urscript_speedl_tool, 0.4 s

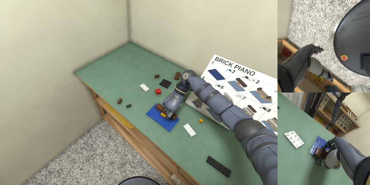R 177 621 357, 0 100 -2, -69 -1 -73, 26, tips 15 19 124, 15 76 125, 6 44 68, -10 41 60, -22 39 54. L -270 984 -106, 24 66 -71, 47 -72 -51, 96, tips 15 12 123, 21 -106 124, 4 -106 125, -13 -107 122, -28 -104 102. Base. Head -2 51. Camera 1444, 0 77 64, 100 0 0

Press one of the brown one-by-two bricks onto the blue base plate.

speedl(in_tool([0.001, 0.001, -0.057, 0.00, 0.00, 0.09]), a=5) # right
rq_move(204) # right
set_thumb([0.000, 0.014, 0.000]) # right
set_index([0.000, -0.018, 0.001]) # right
set_middle([0.000, -0.003, 0.014]) # right
set_ring([0.000, -0.004, 0.011]) # right
set_little([-0.001, -0.001, 0.008]) # right
speedl(in_tool([0.000, 0.000, 0.000, 0.00, 0.00, 0.00]), a=5) # left
rq_move(0) # left
set_thumb([0.000, 0.000, 0.000]) # left
set_index([0.000, 0.000, 0.000]) # left
set_middle([0.000, 0.000, 0.000]) # left
set_ring([0.000, 0.000, 0.000]) # left
set_little([0.000, 0.000, 0.000]) # left
set_base([0.000, 0.000, 0.000])
set_head([0.00, 0.00])
